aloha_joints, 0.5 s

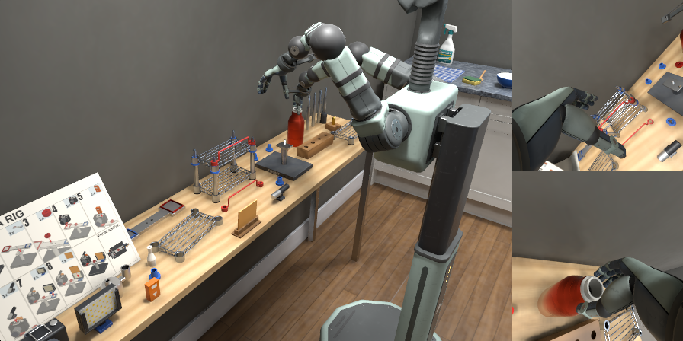R joints 115 -8 -16 66 11 -24 44, 673 -305 176, 1 0 -100, 69 -72 1, 53, tips 12 6 105, 18 72 106, 3 72 106, -10 69 102. L joints 154 22 53 106 58 -16 -9, 505 117 406, 0 0 -100, -100 0 0, 81, tips 13 10 103, 18 -89 104, 3 -89 105, -11 -90 102. Torso joints 838. Base. Camera -337 1322 914, 53 -69 -49, -79 -61 1
[2.683, 0.385, 0.922, 1.857, 1.015, -0.287, -0.160, 1.00, 0.013, 0.010, 0.103, 0.018, -0.089, 0.104, 0.003, -0.089, 0.105, -0.011, -0.090, 0.102, 2.004, -0.135, -0.279, 1.152, 0.189, -0.415, 0.766, 0.66, 0.012, 0.006, 0.105, 0.018, 0.072, 0.106, 0.003, 0.072, 0.106, -0.010, 0.069, 0.102, 0.838, 0.000, 0.000, 0.000]

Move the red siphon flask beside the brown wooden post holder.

[2.683, 0.385, 0.922, 1.857, 1.015, -0.287, -0.160, 1.00, 0.013, 0.010, 0.103, 0.018, -0.089, 0.104, 0.003, -0.089, 0.105, -0.011, -0.090, 0.102, 1.985, -0.134, -0.276, 1.148, 0.194, -0.400, 0.772, 0.54, 0.012, 0.012, 0.105, 0.018, 0.067, 0.106, 0.003, 0.065, 0.106, -0.010, 0.064, 0.102, 0.838, 0.000, 0.000, 0.000]
